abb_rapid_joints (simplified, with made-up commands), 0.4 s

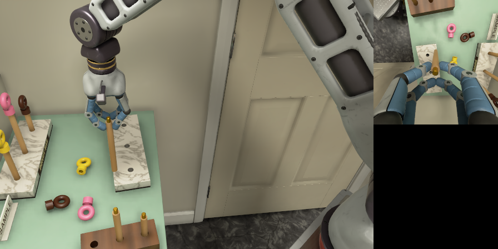R joints -17 39 91 0 51 -38, 818 182 229, 0 0 -100, 57 82 0, 11, tips 18 -13 146, 18 13 146, -18 6 143, -18 -6 143. Torso joints 501. Base. Camera 261 481 758, 52 -54 -66, -68 -73 6
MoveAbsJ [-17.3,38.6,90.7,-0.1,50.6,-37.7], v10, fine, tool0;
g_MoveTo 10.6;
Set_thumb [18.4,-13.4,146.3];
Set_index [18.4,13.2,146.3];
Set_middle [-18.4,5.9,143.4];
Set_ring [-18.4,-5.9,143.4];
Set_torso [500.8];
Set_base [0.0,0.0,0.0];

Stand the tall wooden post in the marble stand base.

MoveAbsJ [-9.1,44.9,78.7,-0.1,56.2,-45.9], v300, fine, tool0;
g_MoveTo 0.0;
Set_thumb [18.4,-3.2,141.6];
Set_index [18.4,-2.1,139.1];
Set_middle [-18.4,-1.3,139.3];
Set_ring [-18.4,1.3,139.3];
Set_base [0.0,-0.1,0.0];
